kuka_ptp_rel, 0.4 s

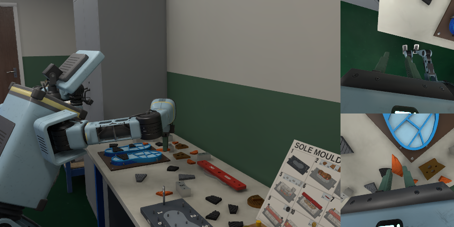R joints 131 48 -95 92 97 -93 92, 554 -289 81, -1 0 -100, 75 66 -1, 29. L joints 136 62 -85 134 108 -98 -123, 362 250 124, 0 0 -100, -28 -96 0, 44. Torso joints 355. Base. Camera -440 -1464 584, 64 74 -21, 75 -66 -1

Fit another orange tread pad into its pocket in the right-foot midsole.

R: PTP_REL {A1 -0.55, A2 -12.99, A3 -1.80, A4 -5.82, A5 1.24, A6 3.09, A7 30.38}
R: GRIP(22.9)
L: PTP_REL {A1 -0.05, A2 -0.08, A3 -0.06, A4 0.02, A5 -0.06, A6 0.05, A7 0.08}
